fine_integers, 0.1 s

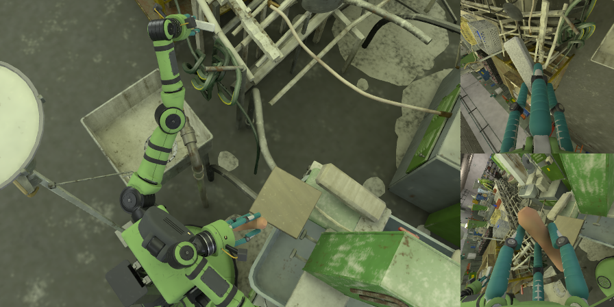R 296 -108 1549, 89 -15 -43, -28 -92 -28, 44. L 567 569 1407, 61 23 -76, -61 -48 -63, 38. Camera 126 -215 2808, 18 23 -96, 79 -61 1
29605,-10815,154898,-25161,6095,-16326,4357,56738,56855,140664,-22466,11836,-6207,3791

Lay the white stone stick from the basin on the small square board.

29556,-10854,154922,-25128,6108,-16353,3498,56986,56504,140963,-22391,11942,-6203,2830
